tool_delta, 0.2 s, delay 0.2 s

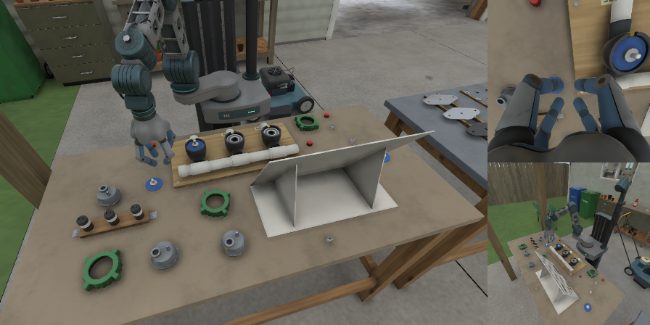R -269 548 560, 1 100 1, 80 0 -60, 33, tips 0 -26 157, 27 0 158, 0 26 157, -26 0 158. Base. Camera 647, -1 72 70, 100 1 0

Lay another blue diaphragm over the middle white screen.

R452491524500499500501t500500500i500500500m500500500r500500500
